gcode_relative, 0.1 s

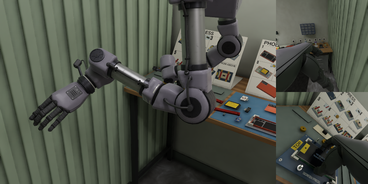R 194 -381 893, -3 -1 -100, -27 -96 2, 61, tips 14 8 124, 24 84 126, 5 84 125, -12 43 56, -28 41 50. L 414 365 1132, 59 17 -78, -6 -96 -26, 96, tips 15 12 123, 26 -105 124, 5 -106 125, -16 -106 122, -40 -102 103. Base. Camera -144 999 1630, 33 -82 -47, -93 -37 -1

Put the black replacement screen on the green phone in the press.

T1 G91 G1 X0.0 Y0.0 Z0.0 A0.0 B0.0 C0.0 S48.0
T1 M100 (thumb) -1.0 -7.0 0.0
T1 M100 (index) 0.0 3.0 0.0
T1 M100 (middle) 0.0 4.1 0.0
